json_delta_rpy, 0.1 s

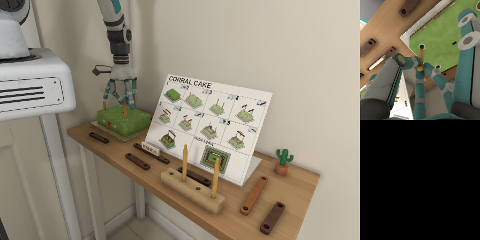R 401 340 981, 0 -1 -100, 97 25 0, 8, tips 0 -12 146, 93 -31 143, 7 10 146, -7 9 146, -93 -30 143. Base. Camera 118 -485 1257, 52 76 -39, 83 -55 3

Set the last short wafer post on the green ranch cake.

{"arm": {"grip": 0.00}}
